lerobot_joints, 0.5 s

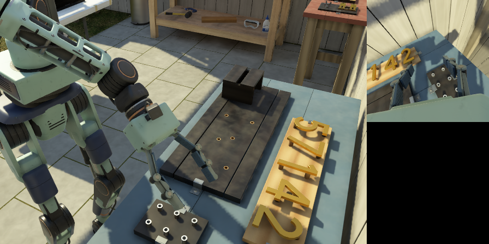R joints 51 59 59 119 34 -43 111, 666 -49 121, 79 -6 -62, -8 -100 0, 92. Torso joints 426. Base. Camera 940 -419 633, -51 62 -60, 78 63 0
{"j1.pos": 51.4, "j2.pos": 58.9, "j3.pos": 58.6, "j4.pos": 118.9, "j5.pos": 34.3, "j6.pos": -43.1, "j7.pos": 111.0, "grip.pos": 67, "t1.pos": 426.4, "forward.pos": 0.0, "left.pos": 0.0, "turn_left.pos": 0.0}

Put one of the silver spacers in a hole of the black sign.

{"j1.pos": 49.6, "j2.pos": 67.4, "j3.pos": 55.1, "j4.pos": 116.5, "j5.pos": 26.2, "j6.pos": -46.3, "j7.pos": 112.9, "grip.pos": 23, "t1.pos": 426.5, "forward.pos": 0.0, "left.pos": 0.1, "turn_left.pos": 0.0}
